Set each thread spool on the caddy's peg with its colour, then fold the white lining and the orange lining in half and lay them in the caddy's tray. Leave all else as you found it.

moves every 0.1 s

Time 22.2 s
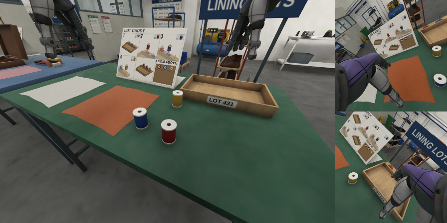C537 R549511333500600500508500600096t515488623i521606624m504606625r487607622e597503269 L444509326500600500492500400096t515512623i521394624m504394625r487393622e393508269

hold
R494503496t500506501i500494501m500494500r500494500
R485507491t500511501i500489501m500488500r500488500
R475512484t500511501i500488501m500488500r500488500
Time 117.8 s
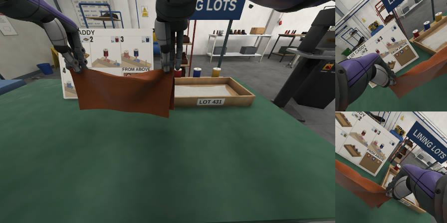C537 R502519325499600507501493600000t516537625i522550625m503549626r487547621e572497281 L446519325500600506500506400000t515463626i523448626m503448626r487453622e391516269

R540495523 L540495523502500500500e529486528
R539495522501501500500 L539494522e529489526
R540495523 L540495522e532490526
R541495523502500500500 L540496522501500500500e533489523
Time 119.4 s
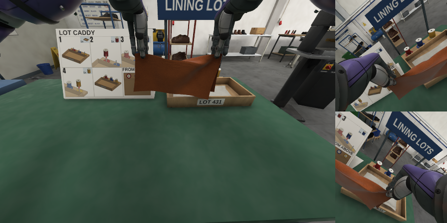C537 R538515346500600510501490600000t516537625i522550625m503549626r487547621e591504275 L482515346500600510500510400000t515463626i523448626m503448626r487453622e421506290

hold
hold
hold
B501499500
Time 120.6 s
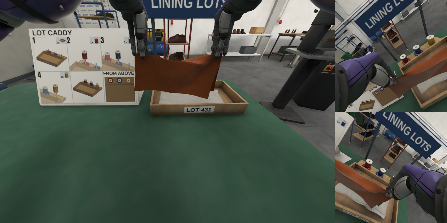C537 R538515346500600509501491600000t516537625i522550625m503549626r487547621e590503274 L482515346499600509500509400000t515463626i523448626m503448626r487453622e421506289

hold
hold
hold
hold
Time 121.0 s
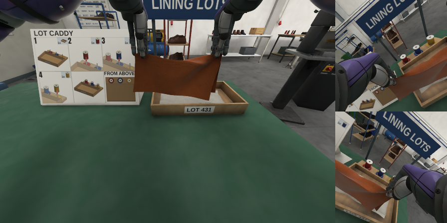C537 R538515346500600510501490600000t516537625i522550625m503549626r487547621e591504275 L482515346500600510500510400000t515463626i523448626m503448626r487453622e421506290

hold
hold
hold
hold
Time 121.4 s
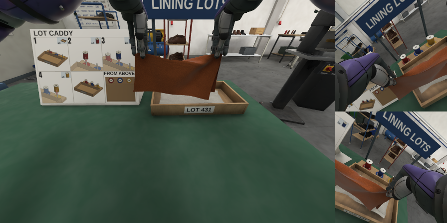C537 R538515346500600510501490600000t516537625i522550625m503549626r487547621e591504275 L482515346500600510500510400000t515463626i523448626m503448626r487453622e421506290

hold
hold
hold
hold
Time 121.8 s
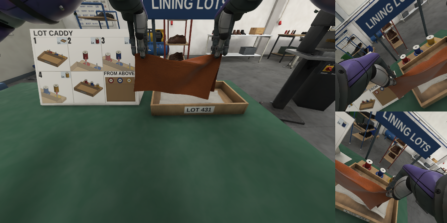C537 R538515346500600510501490600000t516537625i522550625m503549626r487547621e591504275 L482515346500600510500510400000t515463626i523448626m503448626r487453622e421506290

hold
hold
hold
hold
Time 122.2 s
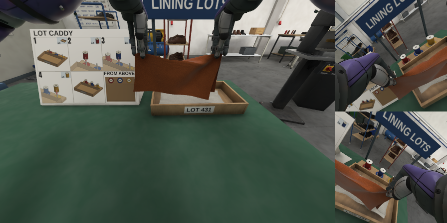C537 R538515346500600510501490600000t516537625i522550625m503549626r487547621e591504275 L482515346500600510500510400000t515463626i523448626m503448626r487453622e421506290

hold
R512495506 L512495505501500500500
R524490513501499500500 L525490512502499500500
R536486519503498500500 L536486518502499500500
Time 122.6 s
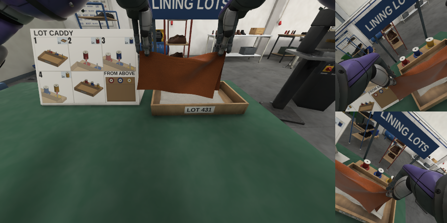C537 R541513347500600510501490600000t516537625i522550625m503549626r487547621e592503274 L485513347500599510500510401000t515463626i523448626m503448626r487453622e427504291

R541485524503498500500 L540485522503498500500
R540487529503498500500 L539487527504498500500
R533492533504498500500 L533492532504498500500
R519502538504499500500 L518503538504499500500
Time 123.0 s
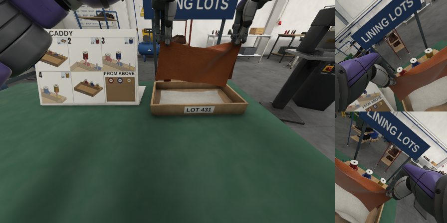C537 R558507360499599514497486599000t516537625i522550625m504549626r487547621e591504274 L502508359499599514502514401000t515463626i523448626m503448626r487453622e446500294

R504512540504500500500 L502513539505500500500e514506504
R493520537504500499500 L492521536
R490524531 L490524530503500500500
R493526523502500500500 L493526523
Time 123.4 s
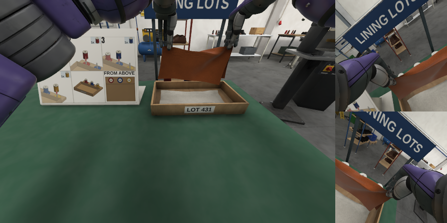C537 R558514374500598518497481598000t516537625i522550625m504549626r487547621e584506280 L502514373499598518503519402000t515463626i523448626m503447626r487453622e450503296

R496528517 L495527517
R498528509 L497528508
R499529502 L499529500
R501527491499501500500 L500528490499500499500
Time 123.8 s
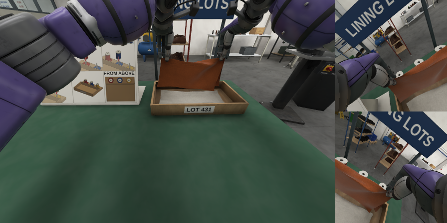C537 R557524379499598519497481598000t516537625i522550625m504549626r487547621e584512282 L500524377499598519503519402000t515463626i523448626m503447626r487453622e447510298

R502528481498501500500 L500527481498500499500e481512502
R501526475497500500500 L500525476497500500500e481509500
R501525475 L500524475497500500500
R501526476498500500500 L500525476
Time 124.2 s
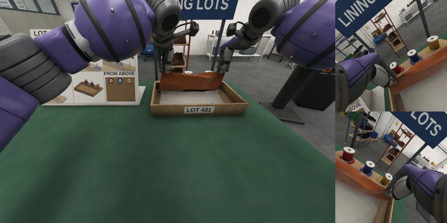C537 R557537370500599517497483599000t516537625i522550625m504549626r487547621e595518277 L500537368500599517503517401000t515463626i523448626m503447626r487453622e439516298

R501525477498500500500 L500525477498500500500
R501525476 L500525476
R501524477 L500525477
R501525477 L500524478
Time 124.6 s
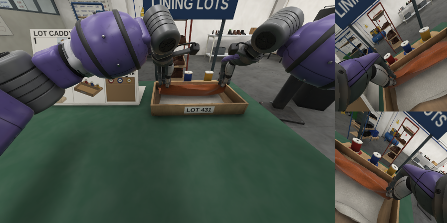C537 R558547361500599515497485599000t516537625i522550625m504549626r487547621e603524271 L500547359500599515503516401000t515463626i523448626m503447626r487453622e433521298

R501524477 L500523478e489509498
R502519479501500500500 L500518479501500500500e491505498
R501514481502500500500 L500514481502500500500
R501510482503500500500 L500510482503500500500
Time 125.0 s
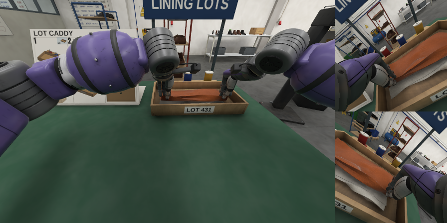C537 R558555352500599517497483598000t516537625i522550625m504549626r487547621e609528264 L500555350500599517503517402000t515463626i523448626m503447626r487453622e429525297

R501508483503500501500 L500509483503500500500
R501504489 L500505489
hold
hold
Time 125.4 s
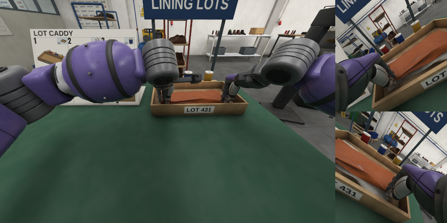C537 R559557347499598520498480598000t516537625i522550625m504549626r487547621e612529260 L500557346500598520503520402000t515463626i523448626m503447626r487453622e427526297

hold
R500500500
hold
Rt501518493i498491496m501496497r500501501 Lt501480493i497512496m501505497r500499500
Rt500508497i499500499m500504499r500508501 Lt501491496i498502498m501498498r500492500
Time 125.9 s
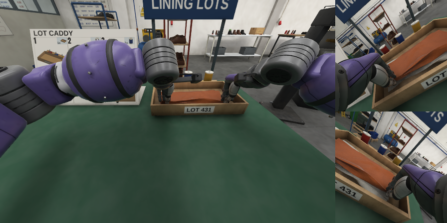C537 R559557347499598520498480598000t516537625i521550626m504549626r487548622e612529260 L500557346500598520503520402000t515463626i521448626m503447626r487452622e427526297

Rt499496499i499512501m500513500r500513501 Lt500504498i499490500m501490499r500485500
Rt500491500i500515501m500514500r500516500 Lt500508498i500486500m501488499r500484500
Rt500488500i500517500m501513500 Lt500510499i500484499m500489500
Rt500493500i500507499m500506500r500507499 Li500491499m500495500r500494500
